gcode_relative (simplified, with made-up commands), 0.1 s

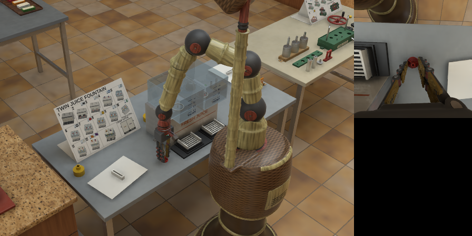R 364 239 32, 0 0 -100, -8 100 0, 30. Base. Camera -985 1368 1616, 59 -53 -61, -66 -75 1

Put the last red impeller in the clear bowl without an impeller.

G91 G1 X0.0 Y0.0 Z0.0 A0.0 B0.0 C0.0 S7.2
